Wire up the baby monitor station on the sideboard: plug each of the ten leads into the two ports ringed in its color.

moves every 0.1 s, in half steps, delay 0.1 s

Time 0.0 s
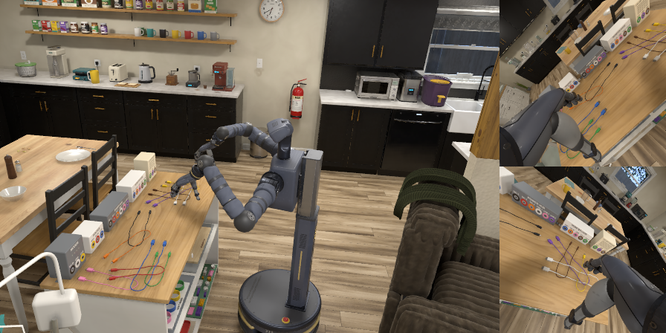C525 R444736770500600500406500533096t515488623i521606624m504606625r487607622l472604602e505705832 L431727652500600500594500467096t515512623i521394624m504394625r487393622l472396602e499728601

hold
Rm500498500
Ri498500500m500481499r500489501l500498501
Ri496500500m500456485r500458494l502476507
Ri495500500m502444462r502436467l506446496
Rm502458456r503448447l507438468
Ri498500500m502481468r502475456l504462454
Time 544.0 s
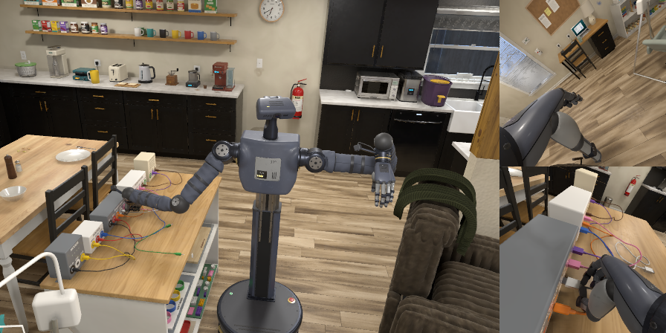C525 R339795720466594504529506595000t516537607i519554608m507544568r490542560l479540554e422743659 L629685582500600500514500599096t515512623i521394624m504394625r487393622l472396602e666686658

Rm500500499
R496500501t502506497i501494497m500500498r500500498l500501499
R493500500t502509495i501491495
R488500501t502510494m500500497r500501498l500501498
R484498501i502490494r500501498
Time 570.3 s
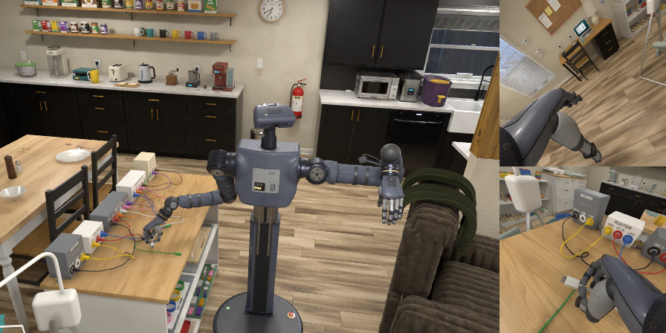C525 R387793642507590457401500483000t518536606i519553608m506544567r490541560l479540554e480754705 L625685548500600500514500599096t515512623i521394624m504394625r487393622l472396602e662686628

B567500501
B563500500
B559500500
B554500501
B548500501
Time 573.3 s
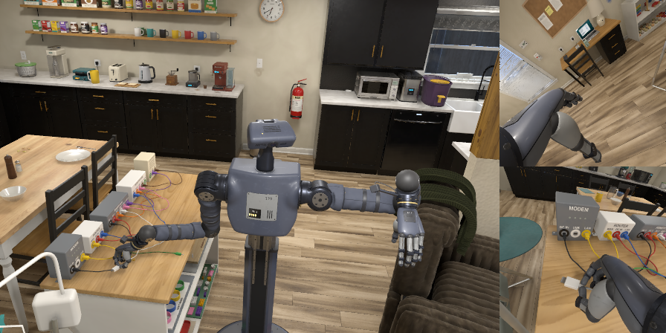C525 R361788594477591466425505566000t517536606i519553608m506544567r490541560l479540554e460761636 L618684494500600500513500599096t515512623i521394624m504394625r487393622l472396602e654686571

R466500513499550496500t501505498i501495497m500500497l500501498
R467500512501550497500m500500497r500501498l500501498
R467500512501550497500i501496498r500501498
R469500511499552496500m500501499e448504439
R469500511498552497500t500503499i500497499
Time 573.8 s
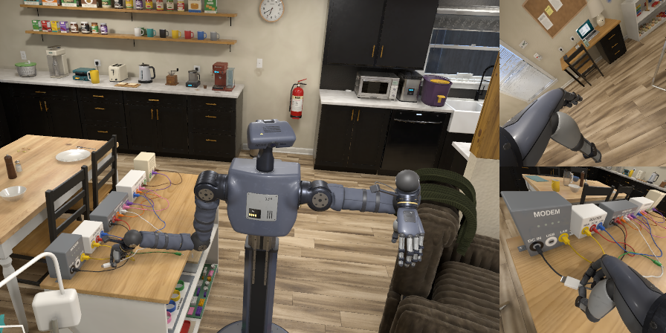C525 R352788598467592479463508592000t518536606i519552608m506544564r490542557l478542552e450767618 L618684494500600500513500599096t515512623i521394624m504394625r487393622l472396602e654686571

R469500511499550498500t500504498i500496498m500500501l501499501
R469502511498548497500i500497498r500500501e449494430
R467506512498546497500t501503498m500499502
R466510510499540498500t501503499m500500502r500499502l500500501
R463516510499530498500m500500503l500500502
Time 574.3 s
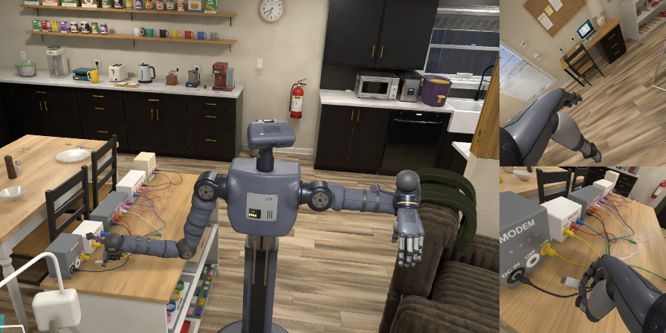C525 R343789602463593493507510599000t517536606i519553608m506544565r490542558l479541553e436766601 L618685494500600500513500599096t515512623i521394624m504394625r487393622l472396602e654686571

R461522509499520498500r500499502
R462522508500512500500
R467518505
R479510504500502500500
R487506502
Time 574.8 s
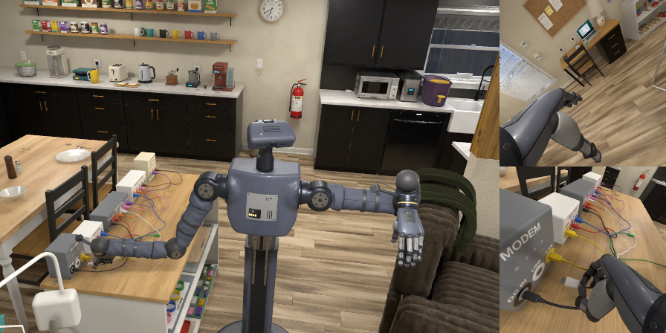C525 R334794604463593498520510597000t517536607i519553608m506544567r490541560l478541554e425761595 L618684494500600500513500599096t515512623i521394624m504394625r487393622l472396602e654686571

hold
R498500501
hold
R500500500
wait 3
R490500499497504499500
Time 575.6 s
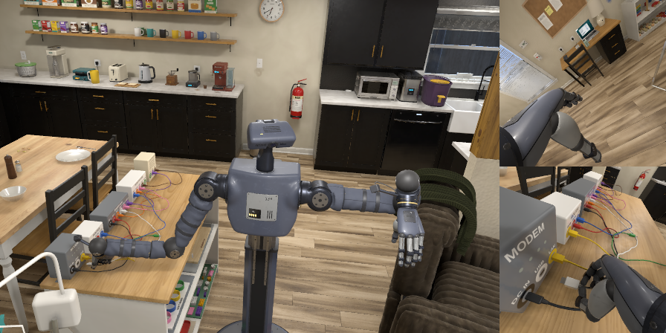C525 R333794604463593498520511597000t517536607i519553608m506544567r490541560l478541554e424760595 L618684494500600500513500599096t515512623i521394624m504394625r487393622l472396602e654686571

R478502500496506498500
R471502503496508498500
R469502504496506498500
R473500503
R482500502499502498500
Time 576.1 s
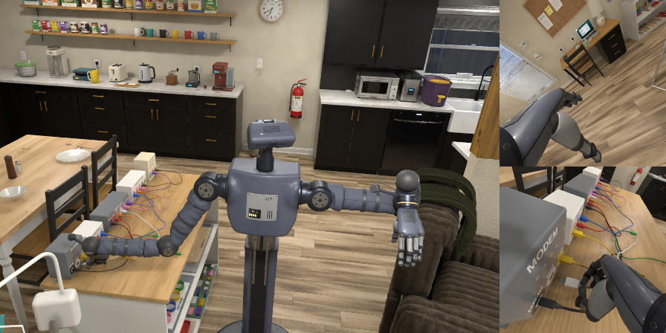C525 R327795604464593496525513596000t517536607i519553608m506544567r490541560l478541554e417757593 L618684494500600500513500599096t515512623i521394624m504394625r487393622l472396602e654686571

R491498501
hold
hold
hold
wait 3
R492502503
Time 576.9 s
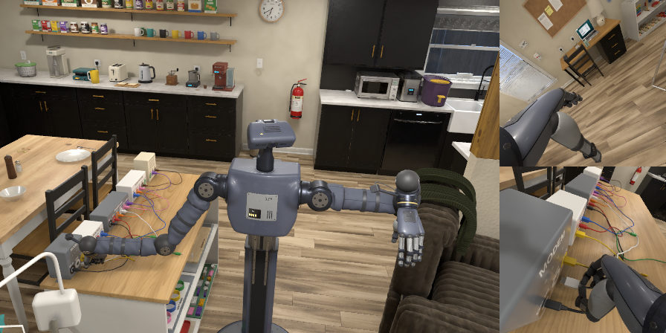C525 R325795604465594497526513596000t517536607i519553608m506544567r490541560l478541554e415755593 L618684494500600500513500599096t515512623i521394624m504394625r487393622l472396602e654686571

R489502505
R489500505
R492500503
R492500503
R493500500
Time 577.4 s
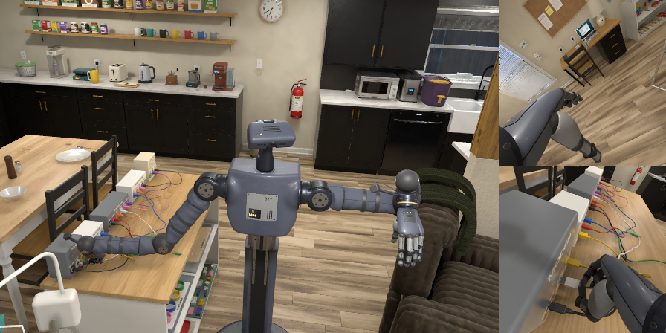C525 R323795605465594497526513596000t517536607i519553608m506544567r490541560l478541554e413754593 L618684494500600500513500599096t515512623i521394624m504394625r487393622l472396602e654686571

R493498500
R489498502
hold
Rt502504498i501496498
Rm500500499r500501499l501500499
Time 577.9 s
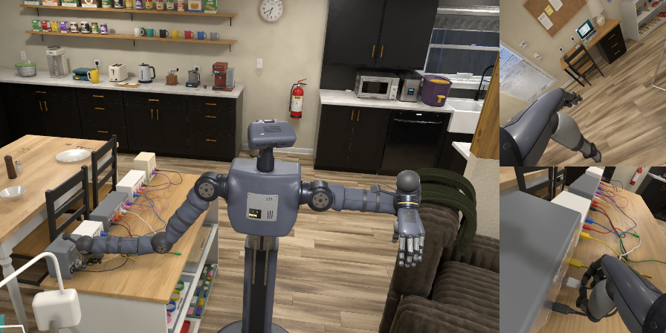C525 R322795605465594496526513596000t516536606i519553608m506544567r490541560l478541554e411752593 L618685494500600500513500599096t515512623i521394624m504394625r487393622l472396602e654686571

Rt502505498m500500498r500501498l500500498
Ri501495498m500500497
R502500499r500501498l500501498
R511500498r500501498
R519500497
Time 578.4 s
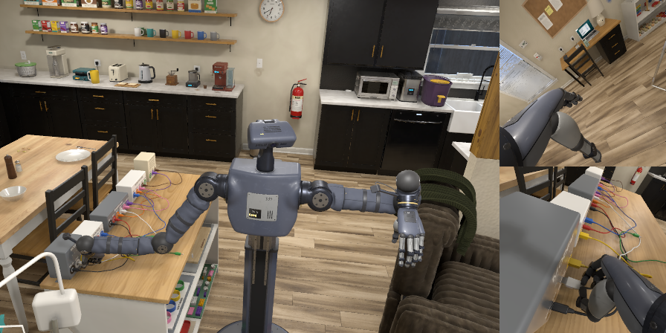C525 R322795605465593497526513596000t516536607i520552608m506544564r490543558l478541552e412753593 L618685494500600500513500599096t515512623i521394624m504394625r487393622l472396602e654686571

R526500495t501504498i500497498
R524500493m500500502r500499502l501499501
R520500494l501499502e514510507
Rm500500503r500499503e507506507
R503502501l500499502
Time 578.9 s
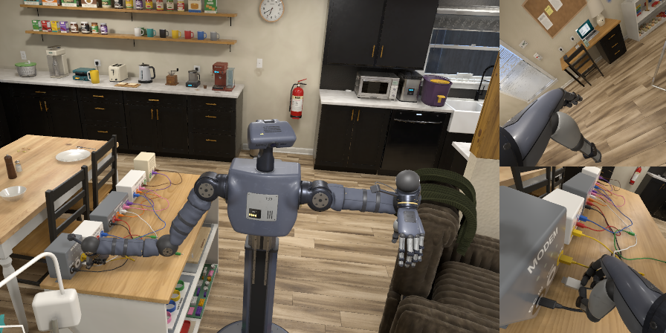C525 R328795604465594497526513596000t516536607i519552608m506544566r490542559l479541553e417756593 L618685494500600500513500599096t515512623i521394624m504394625r487393622l472396602e654686571

hold
R500500500
hold
hold
hold
hold
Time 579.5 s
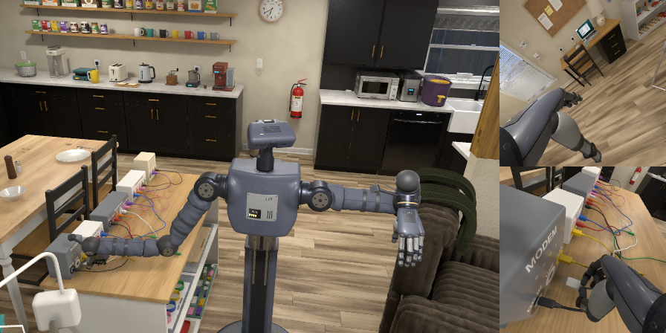C525 R328795604465594497526513596000t516536607i519552608m506544567r490542560l478540555e417757594 L618685494500600500513500599096t515512623i521394624m504394625r487393622l472396602e654686571

R504498499497500492500
R512496499497498485500
R507496500498498482500
R501498502497500485500
R492498503499500491500
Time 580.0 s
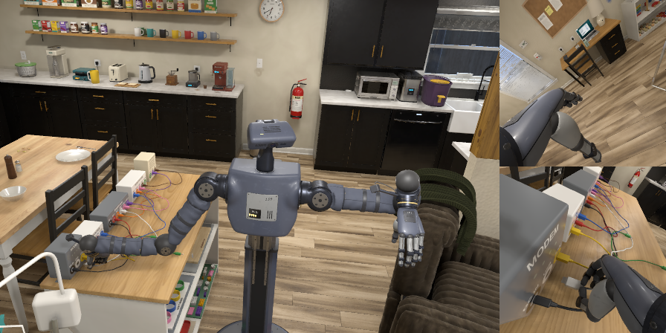C525 R329795604474597495527512596000t516536607i519552608m506544567r490542560l478540555e415755593 L618685494500600500513500599096t515512623i521394624m504394625r487393622l472396602e654686571

R489500502499500496500
R491500501
hold
hold
hold
R500500500
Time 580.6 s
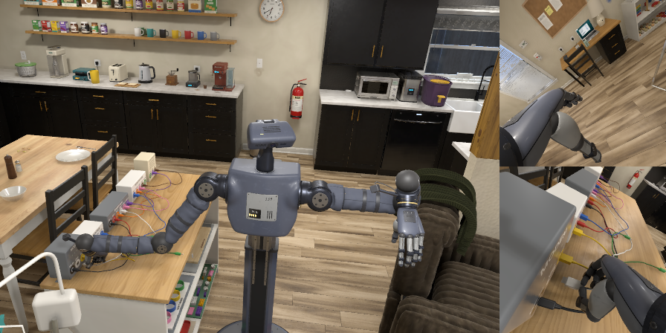C525 R328795604477597494527512596000t516536607i519552608m506544567r490542560l478540555e412753593 L618684494500600500513500599096t515512623i521394624m504394625r487393622l472396602e654686571

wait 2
R491498504
R483498507499500498500
R480500506
R479500504
R485500503
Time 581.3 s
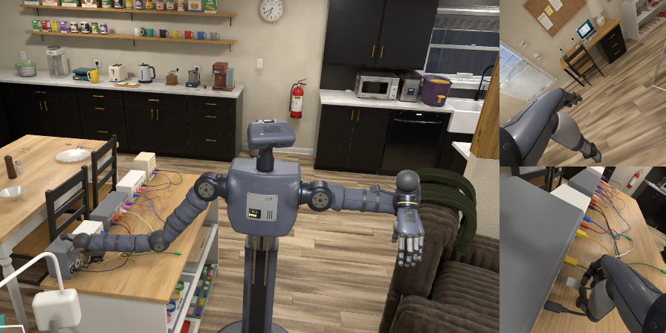C525 R324795605478597494527512595000t516536607i519552608m506544567r490542560l478540555e409750593 L618684494500600500513500599096t515512623i521394624m504394625r487393622l472396602e654686571

R491498501
R494500499
R494498499
R497500502
R498500504
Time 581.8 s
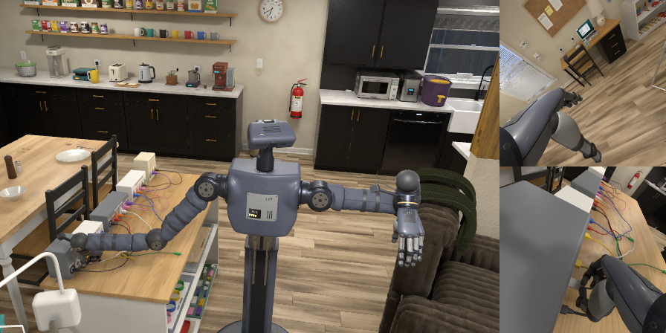C525 R322794605478597494527512595000t516536607i519552608m506544567r490542560l478540555e406748593 L618684494500600500513500599096t515512623i521394624m504394625r487393622l472396602e654686571

R498500501
R496500498
hold
R496500501
R494500502
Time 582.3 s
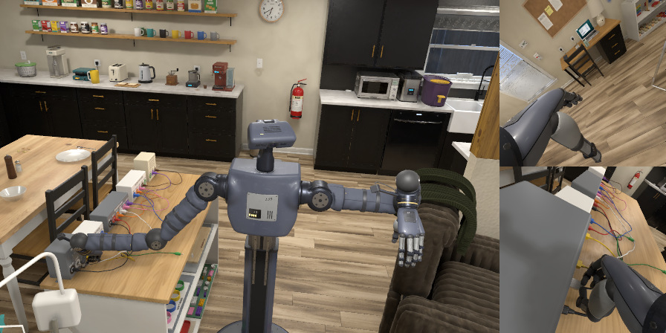C525 R322795605478597494527512595000t516536607i519552608m506544567r490542560l478540555e406748593 L618685494500600500513500599096t515512623i521394624m504394625r487393622l472396602e654686571

R492500503
Rt502504498i501496498
Rm500500499r500500499l500501499
Rt503505498i501495498m500500498r500500498
Rl500501498
R493500500t503506497i501494497
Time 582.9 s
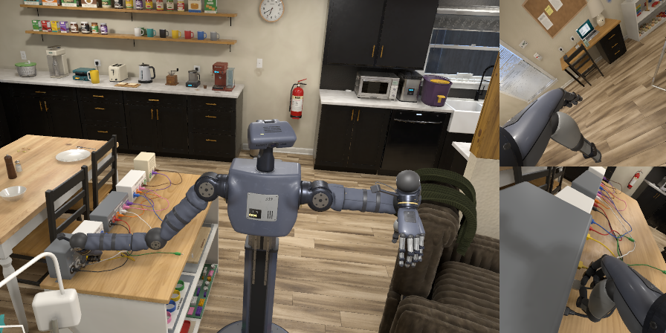C525 R322795606478597494527512595000t516537607i519553608m507544566r490542559l478541554e405747593 L618685494500600500513500599096t515512623i521394624m504394625r487393622l472396602e654686571

R488500501t503509495i502491495m500500499
R484498501t503510494i502490494m500501498r499501498
R481498500l500501499
R477498501
R474498500m500500499
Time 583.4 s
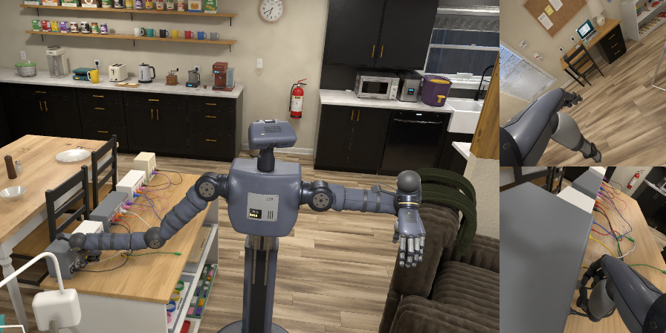C525 R321795605479598494528512595000t515537606i519553608m507545564r490543557l478542552e404746593 L619685494500600500513500599096t515512623i521394624m504394625r487393622l472396602e654686571

R472496502
R468496502
R464496504
R471496503
R473498503
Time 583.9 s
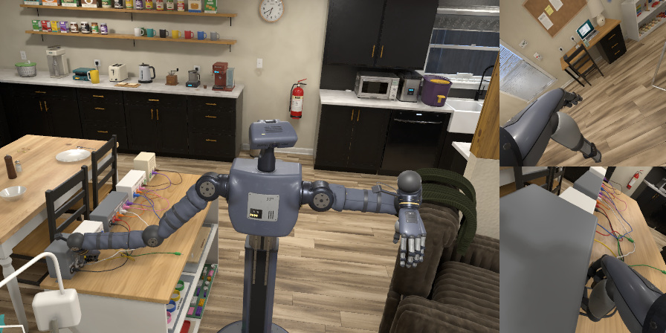C525 R320794605479598494528512595000t515538606i519554608m507545563r490543557l478542552e402744593 L619685494499600500513500599096t515512623i521394624m504394625r487393622l472396602e654686571

R483498504
R496500505
R502500503
R506500501
R506500501
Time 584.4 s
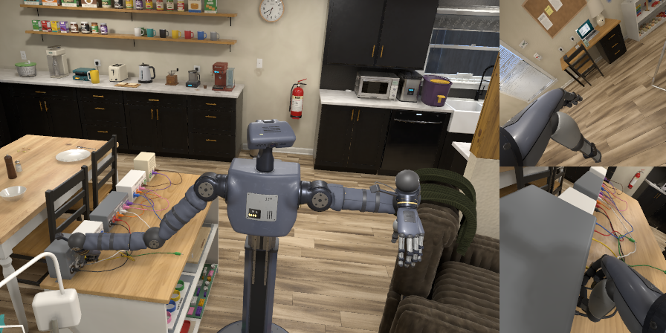C525 R320794606478597494527512595000t516537606i519553608m507545563r490543557l478542552e404746593 L617684494500600500513500599096t515512623i521394624m504394625r487393622l472396602e654686571

hold
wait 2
R502500499t502510495i502492495m500500501
R501500497t501504497i500499497m500498503r500498502l500500501
Rt501497499i499508499m500500507r500498507l501498504
Rt500494501i498510500m500499510r500499505l501497507
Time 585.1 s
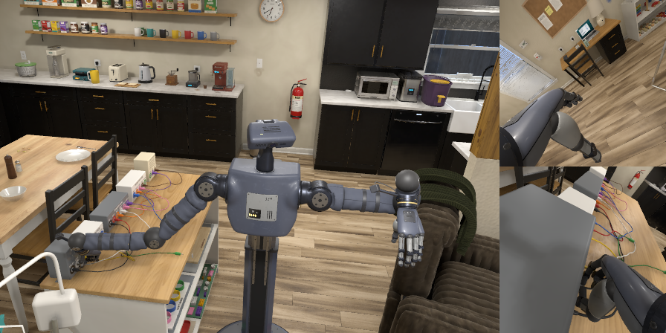C525 R320794606478597494527512595000t517537607i520553608m507544564r490542557l478542552e404746593 L618684494500600500513500599096t515512623i521394624m504394625r487393622l472396602e654686571

R503494501t500493502i498511501r500500503
R506488501t500494501i499505501r500500502
R514480500t500498500l500500502
R522470497500498500500t500500499i500499500r500500502
R535462491500496500500r500500502
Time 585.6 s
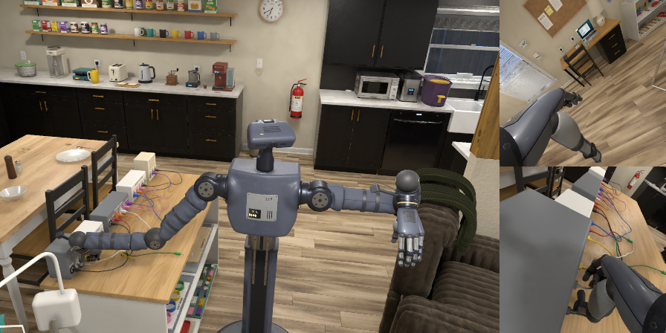C525 R321792605478597494527512595009t517530607i518564608m507543574r490541563l478539559e405748593 L618684494500600500513500599096t515512623i521394624m504394625r487393622l472396602e654686571

R545458485500490500500
R552466480501478502500r500500502l501500500
R552474477501466502500
R551486471503454501500e560538532
R546494467504444502500e561536541
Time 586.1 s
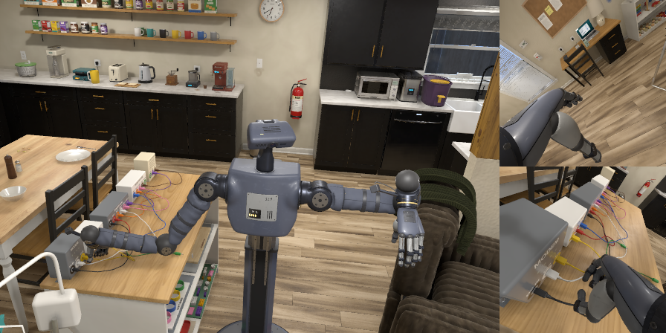C525 R333783601478597491512512599008t517530606i518563608m507543574r490541566l479539560e417757595 L618685494500600500513500599096t515512623i521394624m504394625r487393622l472396602e654686571

R543500464502438503500e563532545
R542500462499436503500e561526546
R541500464499436503500e559520550
R541500464501436504500e556514552
R541500464501436504500e554510556
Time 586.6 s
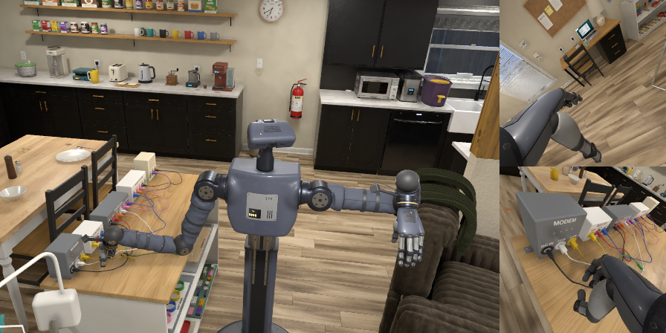C525 R345782592483597482457510590008t517530606i518563608m507543574r490541566l479539560e433764607 L618684494500600500513500599096t515512623i521394624m504394625r487393622l472396602e654686571

R542500465499436503500e547504557
R541500464498434504500e543500558
R541500464498434504500e537494560
R541500464498436504500e530490559
R541500464497436502500e522484559
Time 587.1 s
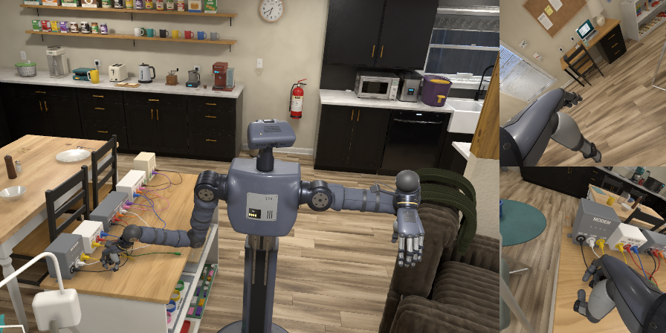C525 R357782581493596474414507550008t517530606i518563608m507543574r490541566l479539560e445765622 L618685494500600500513500599096t515512623i521394624m504394625r487393622l472396602e654686571

R540500462495436503500e514480558
R540500462495436503500e498468573
R540500462496436501500e480456583
R540500462496436501500e473454571
R540502462496436501500
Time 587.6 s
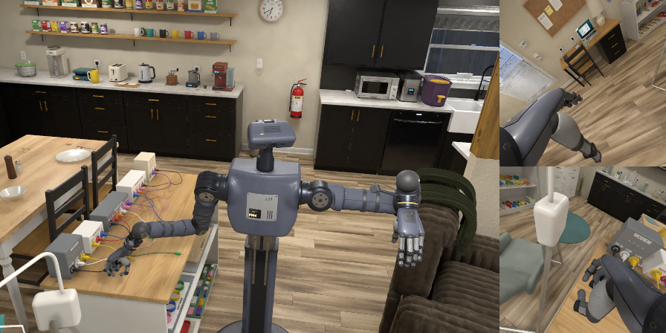C525 R368782571507596472400505493008t517530606i518563608m507543574r490541566l479539560e446758640 L618685494500600500513500599096t515512623i521394624m504394625r487393622l472396602e654686571

R540502462496434501500
R538500460496434501500
R538500460494436499500
R538500460494438499500
R537500461496438498500
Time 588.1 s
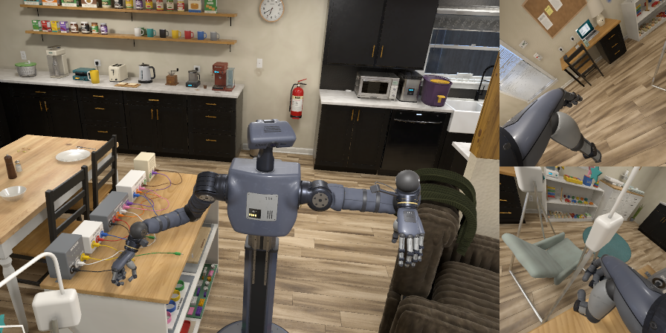C525 R380782561522595477422503437008t517530606i518563608m507543574r490541566l479539560e436748651 L618685494500600500513500599096t515512623i521394624m504394625r487393622l472396602e654686571

R537500461496438498500
R538500463496438498500
R535500465496444498500
R530498469496452498500
R522500478497466499500
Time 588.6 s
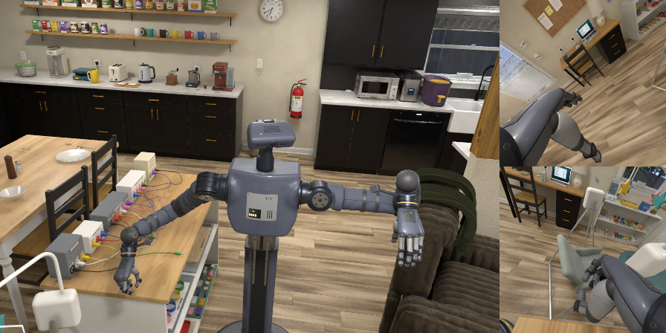C525 R391782552533594490467501406008t517530606i518563608m507543574r490541566l479539560e421741648 L618684494500600500513500599096t515512623i521394624m504394625r487393622l472396602e654686571

R513500487497478499500
R507500496
hold
R500500500500500500500
hold
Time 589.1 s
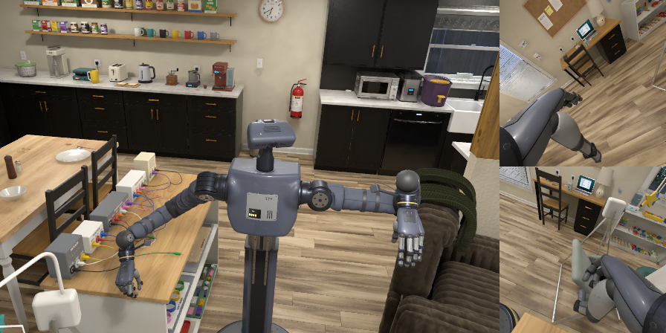C525 R394782549535593494485500401008t517530606i518563608m507543574r490541566l479539560e417740645 L618684494500600500513500599096t515512623i521394624m504394625r487393622l472396602e654686571

hold
B495500500
B485500500
B474500499
B464500499
R501496509 B455500499
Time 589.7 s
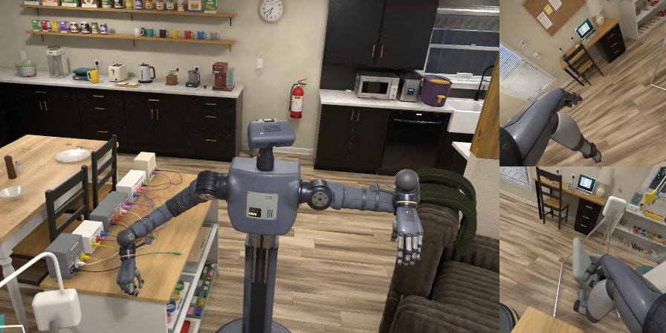C525 R395782553535593495485500401008t517530606i518563608m507543574r490541566l479539560e417740650 L618685498500600501513499599096t515512623i521394624m504394625r487393622l472396602e655686576

B447500498
B441500498
B436500498
B433500498
B431500498
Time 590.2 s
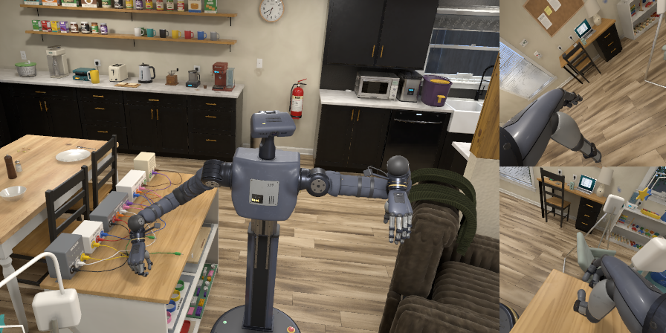C525 R398782583535593494484500401008t517530606i518563608m507543574r490541566l479539560e421740679 L622685527500600500514500599096t515512623i521394624m504394625r487393622l472396602e658686604

B431500498
B433500498
B437500498
B443500498
B449500498
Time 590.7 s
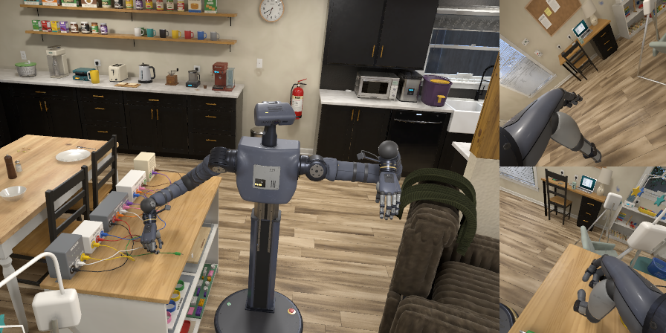C525 R403782620535593494484500401008t517530606i518563608m507543574r490541566l479539560e427740715 L626684562500600500514500599096t515512623i521394624m504394625r487393622l472396602e663686638

B457500498
B467500499
B477500499
B488500500
hold
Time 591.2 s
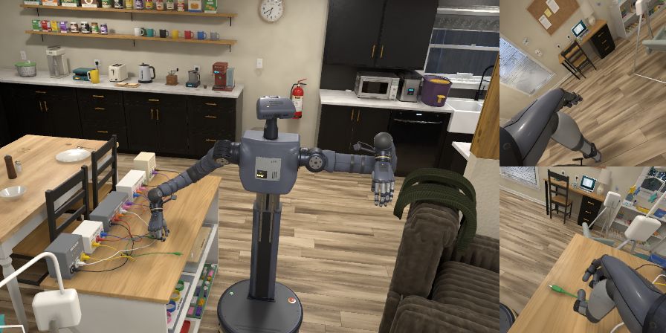C525 R406782642535593493483499401008t517530606i518563608m507543574r490541566l479539560e430740737 L629684583500600500515500599096t515512623i521394624m504394625r487393622l472396602e666686658

hold
hold
hold
hold
hold
